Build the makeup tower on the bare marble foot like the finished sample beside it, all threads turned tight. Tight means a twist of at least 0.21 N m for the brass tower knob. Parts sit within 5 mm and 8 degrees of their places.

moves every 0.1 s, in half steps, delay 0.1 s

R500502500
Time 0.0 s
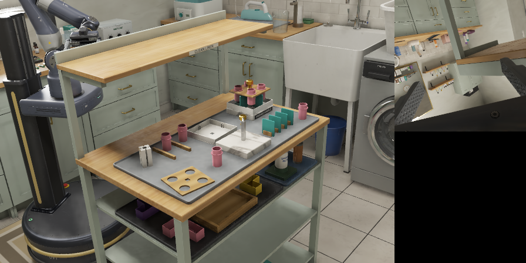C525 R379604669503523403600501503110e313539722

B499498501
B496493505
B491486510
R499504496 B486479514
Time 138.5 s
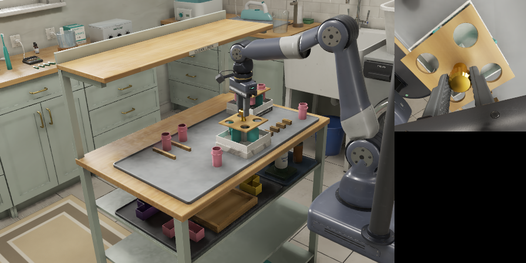C525 R536657612500600501473500596029e595576557

R497500497500602500500
R497502497500604500500
R497502497500602500500
R497502497500602500500
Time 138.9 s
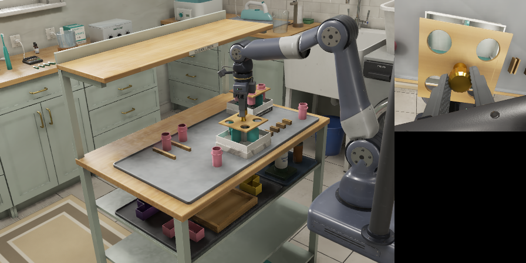C525 R536657612501600501549499587029e594576557

R497502497500602500500
R497502497500602502500
R497502497500602502500
R497500495498602500500
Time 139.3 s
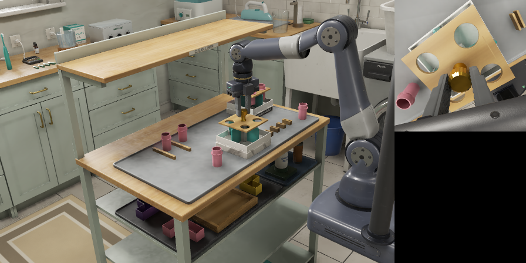C525 R536657612501600500596499529029e594576557

R497500495498604500500
R497502495500604502500
R497502497500604502500
R497502497500604500500
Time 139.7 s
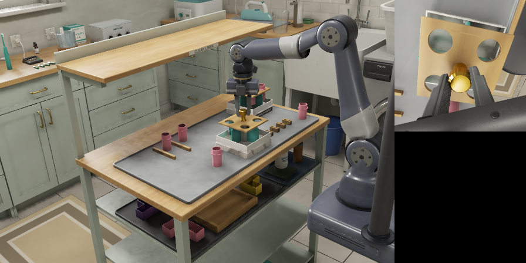C525 R536657612501600500589499454029e594576557

R497502497498602500500
R497502495499602502500
R497502495500604500500
R497502497500604500500
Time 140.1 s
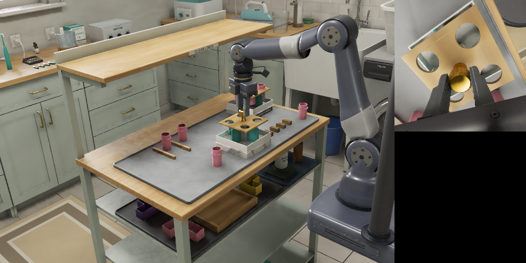C525 R536657612500600500532500405029e595576557

R497502497500604500500
R497500497500598500500
R497500497500562500500
hold
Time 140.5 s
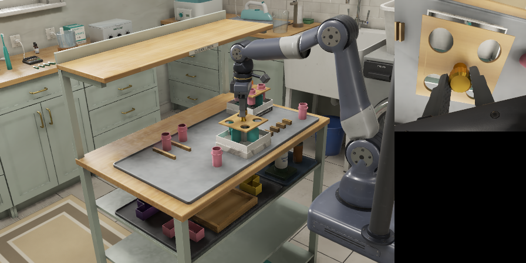C525 R536657612500600500461500408029e595576557

hold
hold
R497500497500482502510
R497500497500460502509
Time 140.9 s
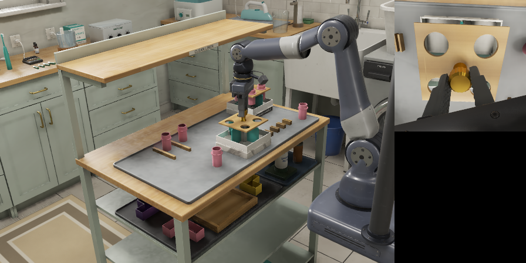C525 R536657612500600500459500409030e595576557

R499502496500430500500
R500502498500406498500
R500502498500396500500
R500502498500394500500
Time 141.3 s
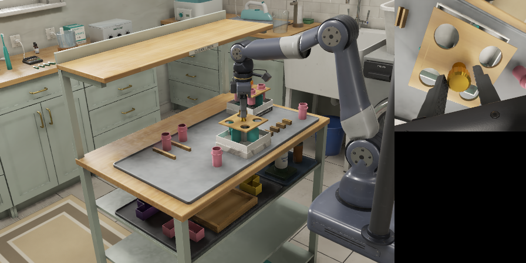C525 R535657612500600499515499401038e595576557

R500502498500394500500
R498502499500394500500
R498502499500394500500
R499502496502392500500
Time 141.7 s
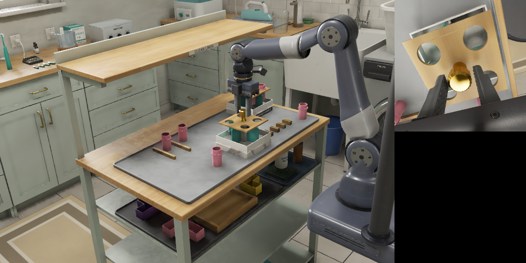C525 R535657612500600499582499442038e594576558

R499502496502392500500
R500502498500394500500
R498502499500394500500
R498502499500392500500
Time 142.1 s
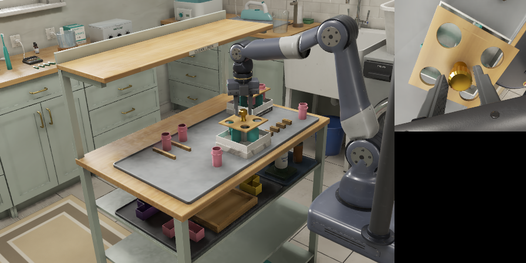C525 R536657612501600500598500520038e594576557

R500500498500394500500
R500502498500394500500
R500502498502394500500
R500502498502392500500
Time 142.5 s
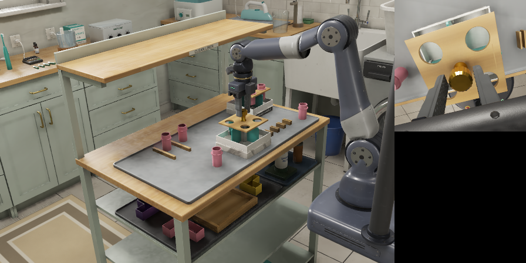C525 R536657612501600500554500584038e595576557

R498500499500394500500
R498502499500394500500
R499502496502392500500
R499502496502392500500
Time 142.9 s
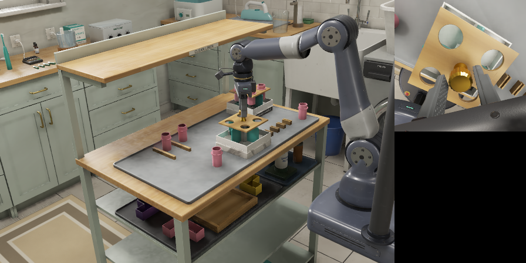C525 R535657612500600500477500597038e595576557

R498502499500394500500
R498502499500394500500
R500502498502396500500
R499502496502394500500
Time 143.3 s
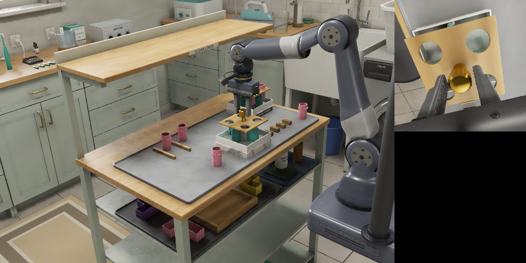C525 R535657612500600500413500550038e595576557

R499502496500394500500
R500500498500394500500
R500500498502392500500
R498502499502400500500
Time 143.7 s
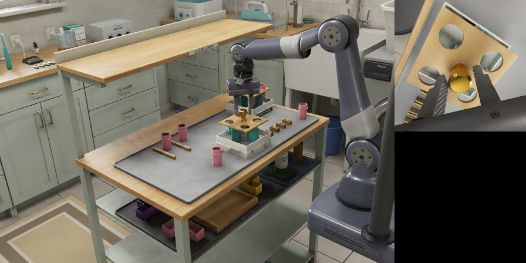C525 R535657612499600500404499472038e595576557

R498502499500440500500
R500502498500478500500
hold
R499502496500500500485
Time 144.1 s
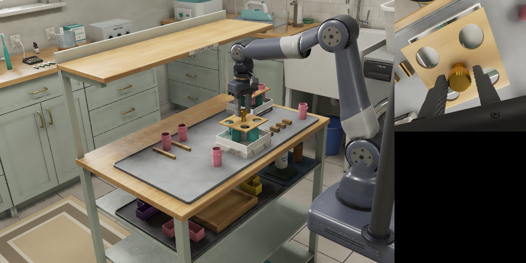C525 R535657612499600500421500439038e595576557

hold
hold
hold
R497502497500508500500
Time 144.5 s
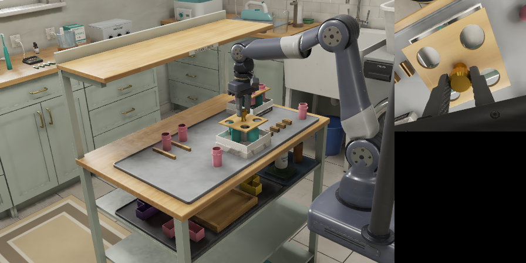C525 R536657612499600500421500439029e595576557

R497502497500544500492
R497502497500582500500
R497502497500602500500
R497502497500606500500
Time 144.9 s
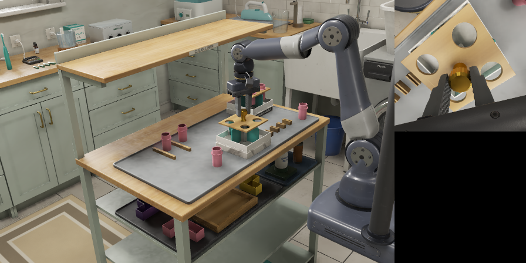C525 R536657612500600501403500476029e595576557

R497502497498606500500
R497502497498606500500
R497502497498606500500
R497502497498606500500
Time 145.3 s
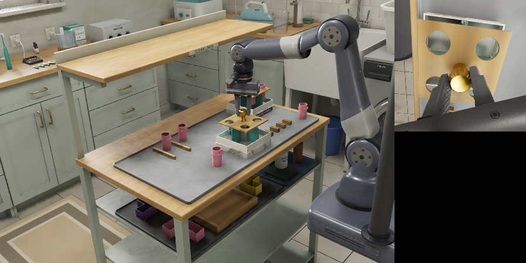C525 R536657612500600501415500553029e595576557

R499502496500602500500
R499502496500604500500
R499502496498604500500
R499502496498604500500
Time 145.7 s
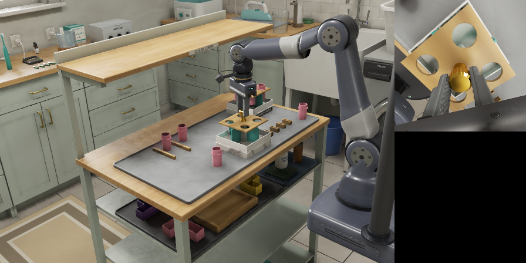C525 R535657612501600501477499597029e595576557

R499502496500604500500
R499502496500606500500
R499502496498606500500
R499502496498604500500
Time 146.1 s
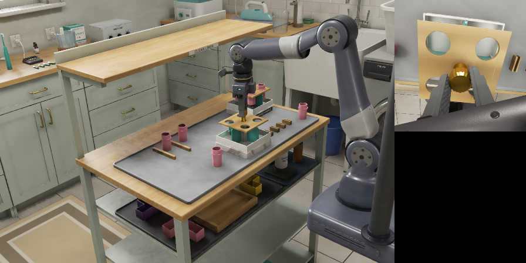C525 R535657612501600500553499585029e594576557

R499502494500602500500
R499502494500604500500
R499502494500606502500
R499502494500606502500
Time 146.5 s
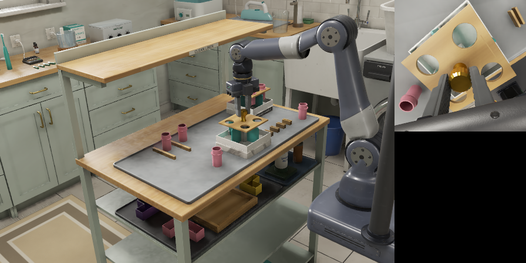C525 R536657612501600500597499523029e594576558

R499502494498606500500
R497502495498604500500
R497502495499604502500
R497502495499600502500
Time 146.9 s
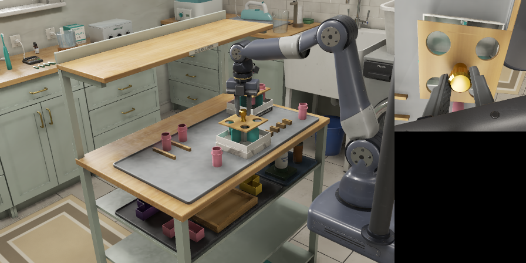C525 R536657612501600500585499447029e594576558

R497502495499580502500
R497502495500550502500
R497502495500526500500
hold
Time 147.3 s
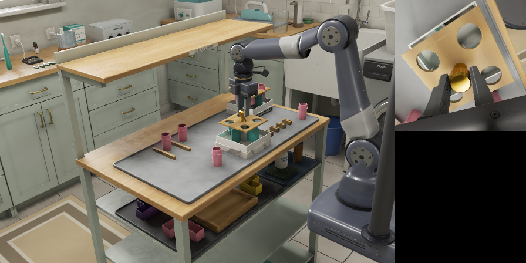C525 R536657612500600500548500412029e595576557

hold
R497502495500520500490
R497502495500536500500
R497502495500526500500
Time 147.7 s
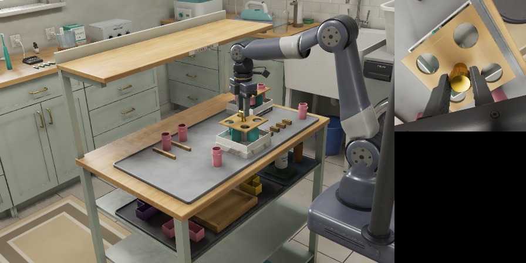C525 R536657612500600500537500407028e595576557

hold
hold
hold
hold
R497502495500520500500
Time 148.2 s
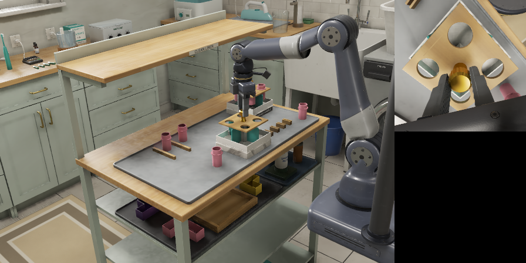C525 R536657612500600500530500405028e595576557

R497502495500536500500
R497502495500526500500
R497502495500510502500
hold
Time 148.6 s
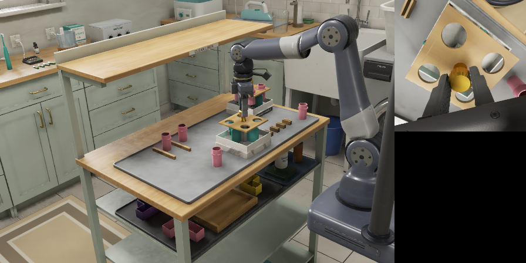C525 R536657612500600500512500401028e595576557

hold
R497502497500520500500
R497502497500536500500
R497502497500528500500
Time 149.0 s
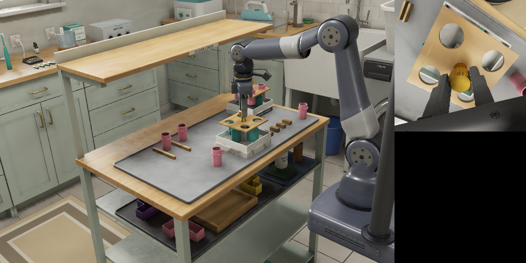C525 R536657612500600500499500400028e595576557

hold
hold
R497502497500508500500
R497502497500514500500
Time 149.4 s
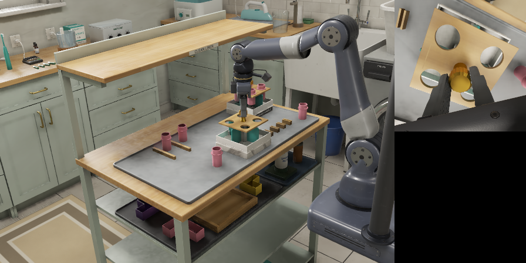C525 R536657612500600500492500400028e595576557

R497502497500512500500
hold
hold
R499502496500500500500
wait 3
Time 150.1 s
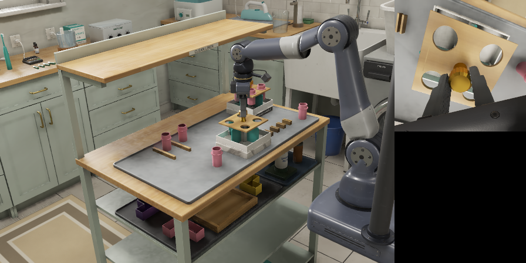C525 R536657612500600500488500401028e595576557

R499502496500500500515
hold
hold
hold
R500500498500498500500
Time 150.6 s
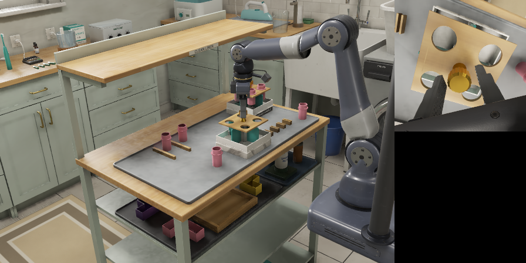C525 R536657612500600500487500401043e595576557

R498500499500488500500
R496502499500472500500
R495504497500446500500
R497502497500422500500
